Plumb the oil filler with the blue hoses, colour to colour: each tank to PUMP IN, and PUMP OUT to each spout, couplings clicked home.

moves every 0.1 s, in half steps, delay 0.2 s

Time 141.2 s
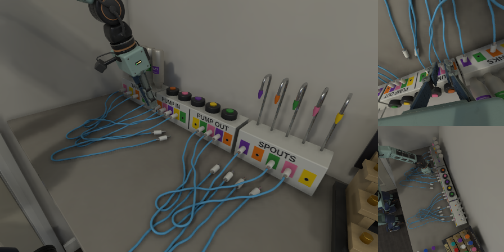C531 R468566395529593522439500579019e392452333

R505506435497534500500
R506506439499532499500
R504506446500528500500
R503506459500522500500
R502504473497514500500
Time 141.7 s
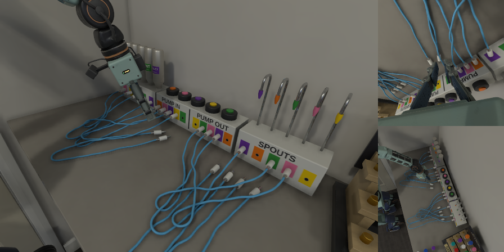C531 R470568377535593512466501594019e386451331

R502502487497506500500
R502500496
hold
hold
hold
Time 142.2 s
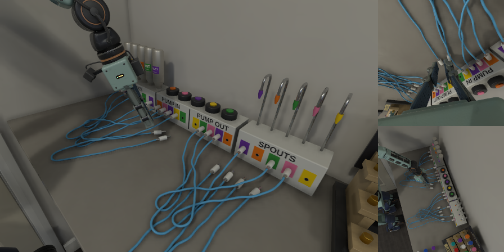C531 R470569371536593508477501597019e384451331

hold
hold
hold
R501500501
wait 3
R503512500
R507524502
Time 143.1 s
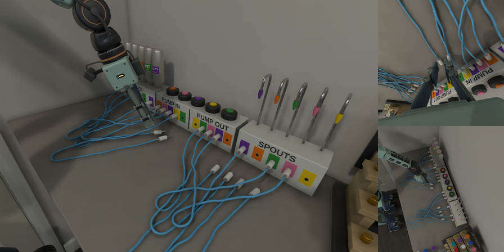C531 R470569371536593507477501597019e384451331

R513534505
R513538507
R507530513
R501518521
R496508525
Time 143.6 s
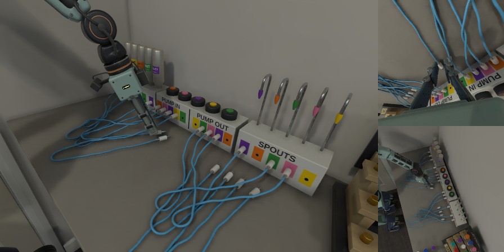C531 R473577372536593507477502597019e388454336

R495504524
R498506521
R500512517
R504516510
R507518504
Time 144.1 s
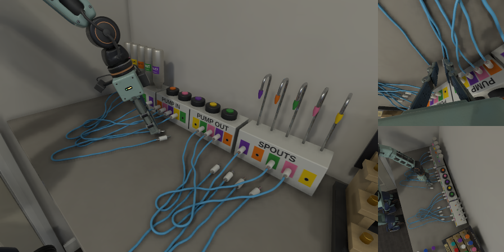C531 R472579378536593507477502597019e388457341

R507516499500502500500
hold
R506514495
hold
hold
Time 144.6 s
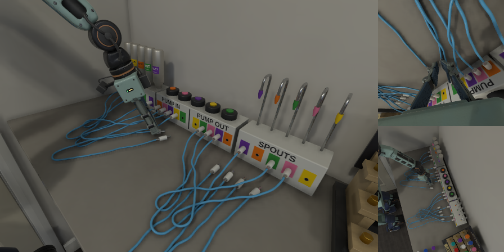C531 R473580380536593508477500597017e389458342

hold
hold
hold
hold
hold
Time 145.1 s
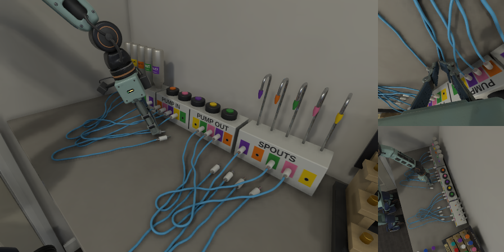C531 R473581380536593508477500597016e389458342

R500496494
R497482494e486494494
R494462497e479488484
R492450497e477482475
R493448493500502500500e477480472
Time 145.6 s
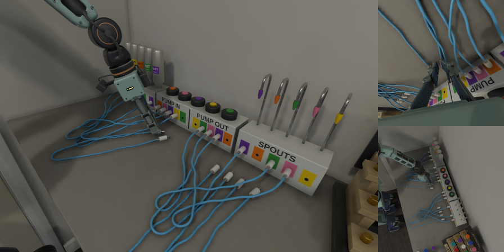C531 R473578379536593507477501597017e388458342

R495456486500504500500e479482475
R498478480500506500500
R501496477500508500500
R502504484
R500502494
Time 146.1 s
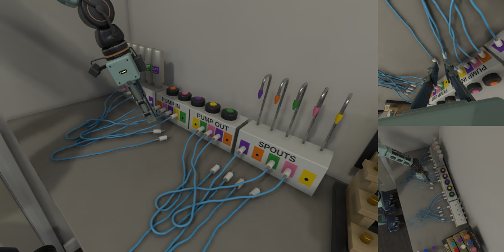C531 R471568375536593507481500598019e383453335

hold
hold
R497510494500496500500
R496522490500490500500
R503534494
R510540502
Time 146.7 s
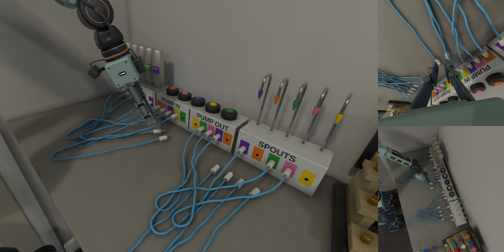C531 R471569374536593506481501598019e383453335

R510536513
R504522518
R498510524
R495504527
R495506524
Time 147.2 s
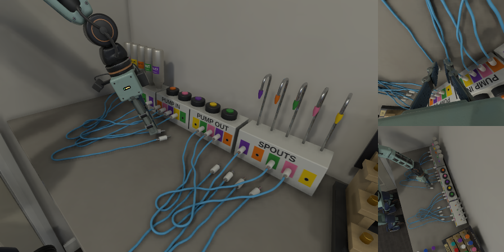C531 R472578375536593507478501597019e387456339

R498512518
R504518513
R507520504
R506516497
hold
